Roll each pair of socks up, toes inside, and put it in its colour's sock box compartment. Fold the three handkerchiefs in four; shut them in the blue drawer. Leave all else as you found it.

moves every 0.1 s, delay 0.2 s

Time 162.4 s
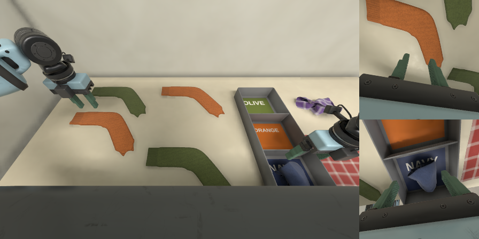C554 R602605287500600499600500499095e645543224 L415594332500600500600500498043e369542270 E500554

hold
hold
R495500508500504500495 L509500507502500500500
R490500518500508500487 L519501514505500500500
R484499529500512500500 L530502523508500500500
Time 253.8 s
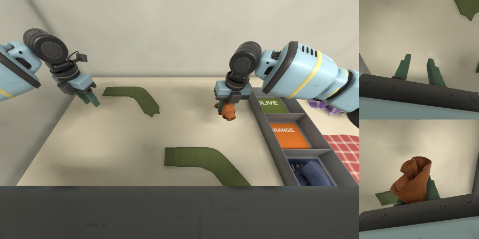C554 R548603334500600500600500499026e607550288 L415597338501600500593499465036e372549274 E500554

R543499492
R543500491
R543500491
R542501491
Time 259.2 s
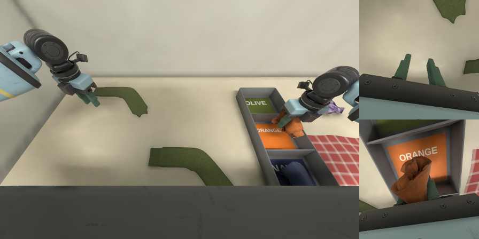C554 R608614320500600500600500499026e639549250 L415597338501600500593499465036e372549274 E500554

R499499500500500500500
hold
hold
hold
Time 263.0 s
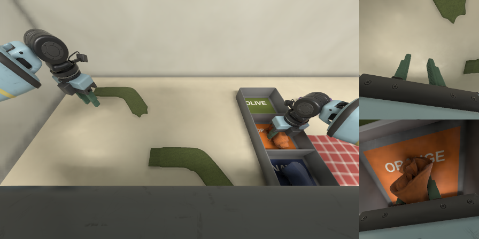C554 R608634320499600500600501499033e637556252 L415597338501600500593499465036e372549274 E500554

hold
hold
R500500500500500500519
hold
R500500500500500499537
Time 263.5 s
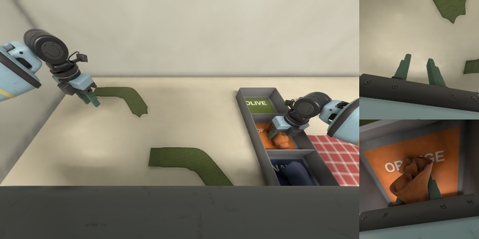C554 R608634320499600500600501499031e637556252 L415597338501600500593499465036e372549274 E500554

hold
R500499500500500500526
hold
R500499500500500500512
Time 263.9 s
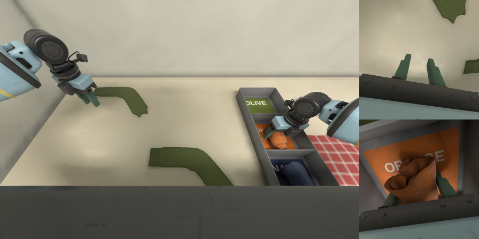C554 R608634320500600500600500499074e637556252 L415597338501600500593499465036e372549274 E500554

hold
hold
hold
hold
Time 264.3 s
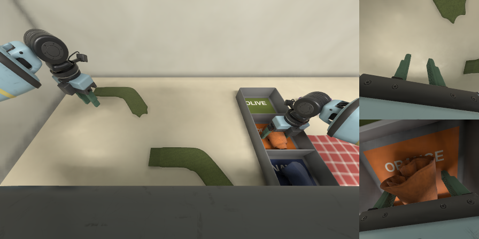C554 R608634320500600500600500499093e637556252 L415597338501600500593499465036e372549274 E500554

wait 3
R500493500
R500486500500500500505
R500477501
R499472500
R499468501
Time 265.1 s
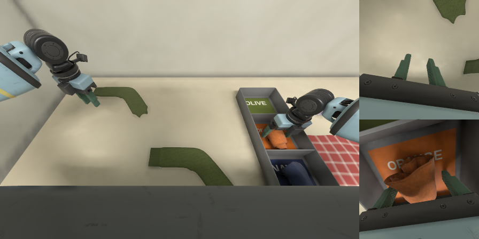C554 R608629320500600500600500499098e637554251 L415597338501600500593499465036e372549274 E500554

R498469500500500500500
R498468501
R498470501
R498475501
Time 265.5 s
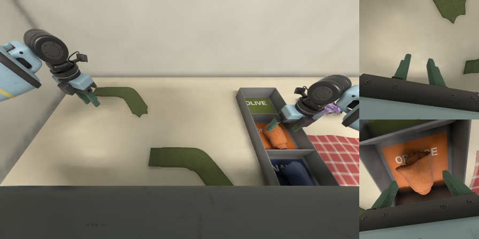C554 R607615320500600500600500499098e639551250 L415597338501600500593499465036e372549274 E500554

R498483501
R499491500
R499497500
hold
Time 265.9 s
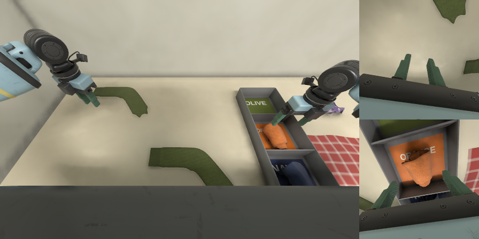C554 R607607321500600500600500499098e639549250 L415597338501600500593499465036e372549274 E500554

hold
R501496498500504500495 L507502506500503500500
R501490495500508500485 L514504512500506500497
R501485492500512500500 L522508518500510500500
R500483489500515500489 L527511522500512500500
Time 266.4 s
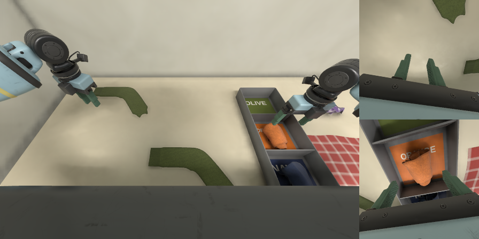C554 R607605320500600500600500495090e639548249 L417597340501600500592499462035e374549277 E500554

R499483485500516500500 L529515523500513501500
R497484483500516500490 L527517522501514501500
R496487482500517500500 L525518520501514500500
R495489482500517500491 L523519518501514500496
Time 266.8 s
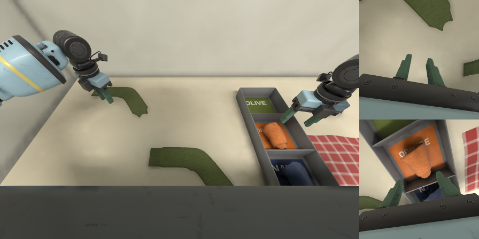C554 R606598314500600500596500473066e641546244 L429603349500600499584500446033e385552286 E500554

R495493480499516500500 L521521515500513500500
R495497479499516500493 L520523514500513500495
R493499476500517500500 L518525512501511501500
R491499474500517500493 L516525510501509501500e519507508
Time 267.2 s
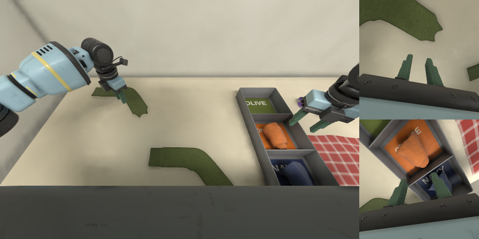C554 R604594306500600500587500450047e643545239 L438611356500600499571499430028e396556293 E500554

R488499471500516500500 L514529508e518509507
R487500471500516500497 L512531507
R488501475499513500500 L509529504500500500500
R491500482499509500500 L506519503
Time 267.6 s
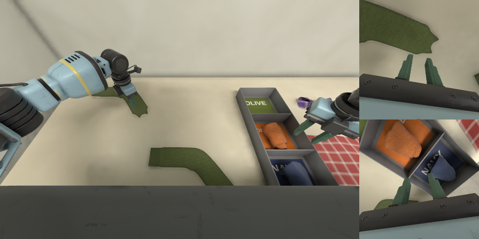C554 R600594295500600501572500431036e644543231 L445623360500600500563500423028e404561296 E500554

R495500490500505500500 L503511501
hold
hold
L499500500
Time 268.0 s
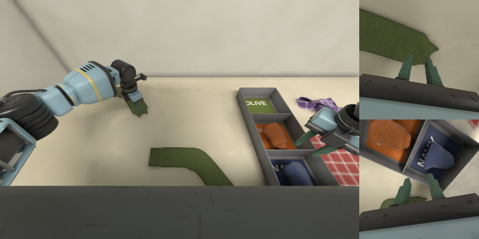C554 R596594288501600501563500422036e645542228 L448630361500600500563500423028e407563296 E500554

hold
hold
L500505501
L499510501
L499513501
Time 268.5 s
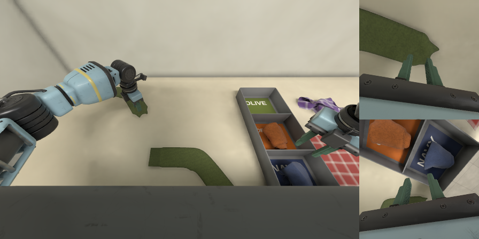C554 R596594288501600500563500423036e645542228 L447631361500600500563500423028e407564296 E500554

L499511502
L500507502
hold
hold
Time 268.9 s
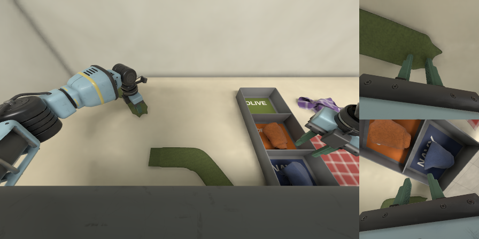C554 R596594288501600500563500423036e645542228 L447635361500600500563500423028e409566296 E500554

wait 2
L500501500
L500502500
L500503500
hold
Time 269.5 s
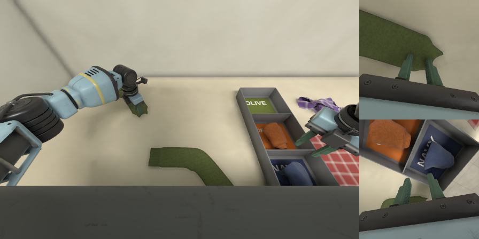C554 R596594288501600500563500423036e645542228 L447636362500600500564500423028e409566296 E500554

L500502500
L503502499
L508502498500499500500
L515502496500497500500
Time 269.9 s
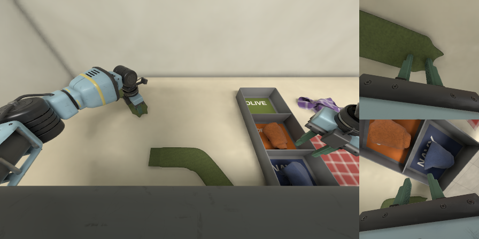C554 R596594288501600500563500423036e645542228 L447637362500600500564500423028e409566296 E500554

L521502494500496500500
L525502494500495499500
R500500500 L526502494500495499500
L526502493499495500500
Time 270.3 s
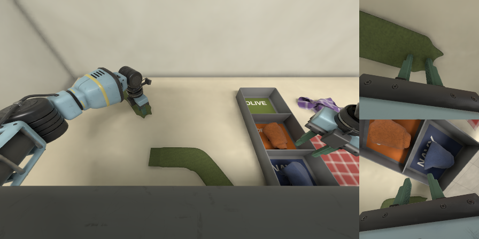C554 R596594288501600500563500423036e645542228 L455637359500600500568500426028e412567297 E500554

L526502493499496500500
L526502493500496500500
L526502492500496500500
L526502492500497500500
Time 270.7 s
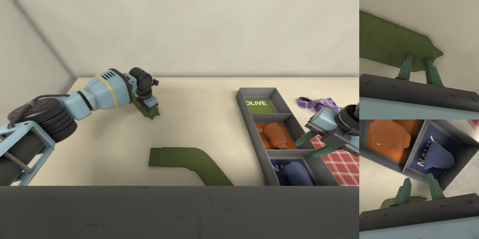C554 R596594288501600500563500423036e645542228 L466637357500600500573500431028e417568298 E500554

L526502492500497500500
L526502492500497500500
L526502492500497500500
L526502491
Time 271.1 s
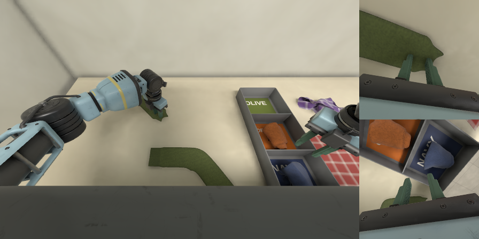C554 R596594288501600500563500423036e645542228 L476637353500600500576500435028e423569298 E500554

L526502491499498499500
L525502490499498499500
L525502490500498500500
L525502490
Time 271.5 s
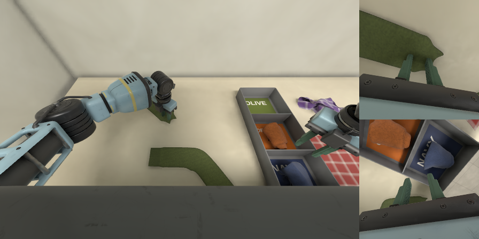C554 R596594288501600500563500423036e645542228 L485637350500600500578500437028e428570299 E500554

L525502490500499500500
L524502489
L525502488
L524502488
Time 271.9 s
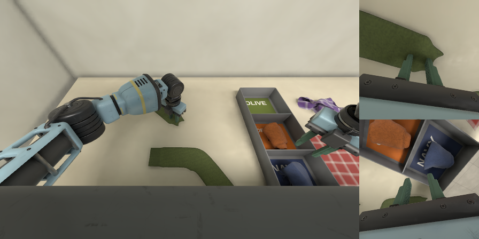C554 R596594288501600500563500423036e645542228 L497636345500600500579500438028e435572299 E500554

L524502487
L523502487
L524502487
L524502486
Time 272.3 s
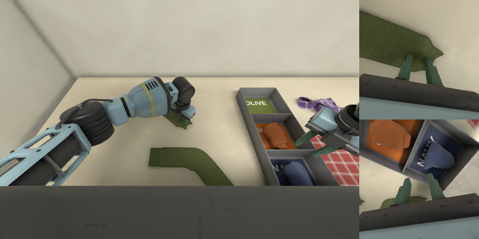C554 R596594288501600500563500423036e645542228 L507636340500600500579500439028e442572298 E500554

L523502486499501500500
L522502485
L522502485500501500500
L522502485500502500500
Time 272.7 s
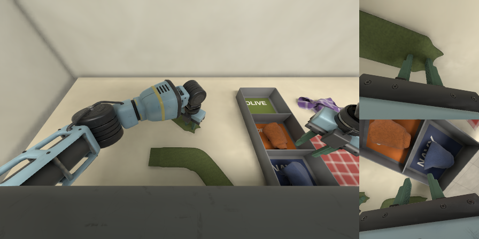C554 R596594288501600500563500423036e645542228 L516636334500600500578500438028e449573297 E500554

L522502484500502500500
L521502484500502500500
L521502483500502500500
L521502483500502500500
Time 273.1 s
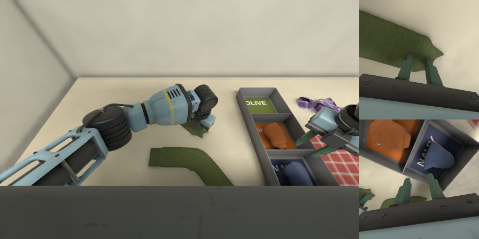C554 R596594288501600500563500423036e645542228 L525636328500600500577500436028e455574295 E500554

L521502483500502500500
L521502483499502500500
L521502482499502500500
L518502484500502500500
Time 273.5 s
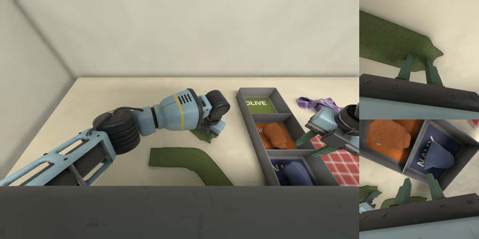C554 R596594288501600500563500423036e645542228 L534636320500600500575500434028e461575293 E500554

L514502487
L509502492500501500500
hold
hold
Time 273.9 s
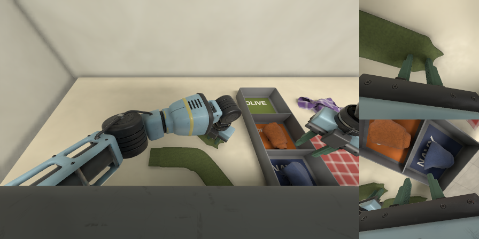C554 R596594288501600500563500423036e645542228 L539636315500600500573500432028e466575291 E500554

hold
R492502501498501501500 L500491500
R482503503497502502500 L499480500500500499503
R472505504495503502500e495504529 L497471500
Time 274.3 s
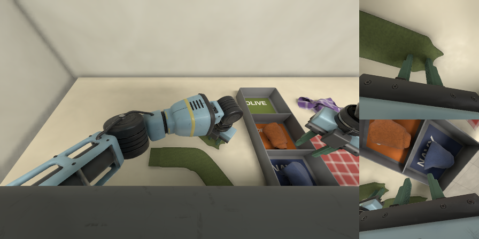C554 R596594288500600500563500422036e645542228 L540636315500600500573500432028e466575291 E500554

R466508504494504503500e492505534 L494469500500498500500
R463509503493504503500e491507535 L490475498499492500500
R464511500493504504500e489507533 L485483496499487500500
R465511496493504504500e489508528 L477488494500485500500
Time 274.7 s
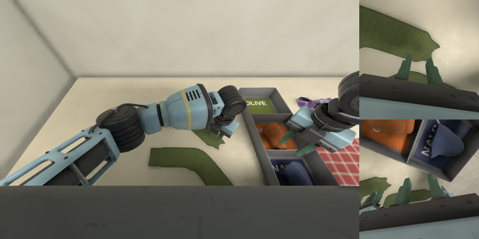C554 R584597290496600493559496420036e643545239 L538624315500600500575500434031e463571294 E500554

R467511493494504504500 L471489492500484500500
R467512489495503504500 L465490490500484500500
R468514487496502504500 L461493488499484500503e461507503
R467515484497501504500 L459493488499484500500e457499504
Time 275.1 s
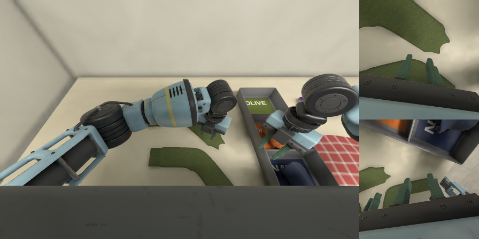C554 R567603288489598483555491417036e637549254 L525618312501600501589500455031e449573297 E500554

R467517482497500505500 L457495487499485500500e456495504
R469518480497500505500 L457496487500485500500e455491502
R471519480497501505500 L457496486500484500500e456490500
R474519480497501505500 L459496486499484500500e459494496
